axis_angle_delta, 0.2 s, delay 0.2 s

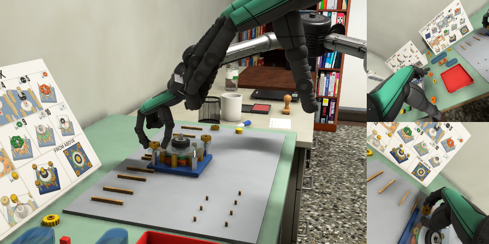R 670 -177 77, -1 -1 -100, 100 -10 -1, 26, tips 15 25 124, 24 66 126, 6 65 126, -10 40 65, -21 39 59. L 423 292 307, 0 0 -100, -100 0 0, 96, tips 15 12 123, 21 -106 124, 4 -106 125, -13 -107 122, -28 -104 102. Base. Camera 401 732 408, 21 -94 -28, -98 -22 1

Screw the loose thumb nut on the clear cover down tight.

right position: 0.1 0.0 0.1; rotation: 0.05 -0.06 1.00 14.0; gripper: 0.4; thumb: 0.4 3.5 -1.3; index: -0.3 -1.7 -0.6; middle: -0.1 -1.5 -0.7; ring: 0.0 0.0 -0.2; little: 0.0 0.0 -0.1
left position: 0.0 0.0 0.0; rotation: 0.97 0.02 0.24 0.1
base: 0.0 0.0 0.0
